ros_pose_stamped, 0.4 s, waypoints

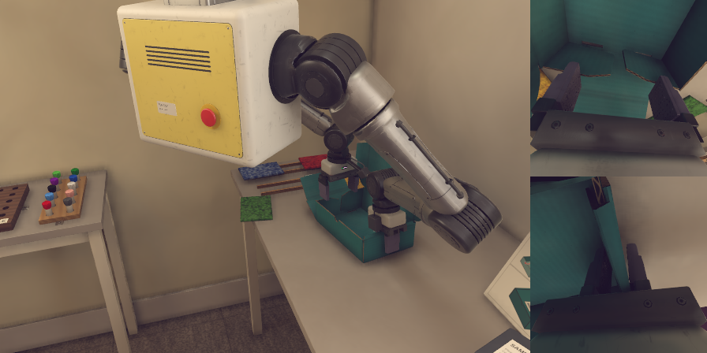R 334 -253 832, -8 -14 -99, -51 -84 16, 23. L 459 -46 884, 0 0 -100, -87 50 0, 90. Base. Camera -692 -619 1565, 72 53 -44, 57 -82 -6
right_pose: {position: {x: 0.3341, y: -0.2534, z: 0.8317}, orientation: {x: 0.960, y: -0.270, z: -0.022, w: 0.078}}
right_gripper: {position: 0.0233}
left_pose: {position: {x: 0.4587, y: -0.0459, z: 0.8845}, orientation: {x: -0.501, y: 0.865, z: -0.001, w: 0.000}}
left_gripper: {position: 0.0899}
base: {forward: 0.0000, left: 0.0000, turn_left: 0.000}

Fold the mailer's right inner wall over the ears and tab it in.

right_pose: {position: {x: 0.3320, y: -0.2562, z: 0.8328}, orientation: {x: 0.959, y: -0.269, z: -0.025, w: 0.083}}
right_gripper: {position: 0.0131}
left_pose: {position: {x: 0.4571, y: -0.0448, z: 0.8793}, orientation: {x: -0.501, y: 0.866, z: -0.001, w: 0.002}}
left_gripper: {position: 0.0900}
base: {forward: 0.0000, left: -0.0001, turn_left: 0.000}
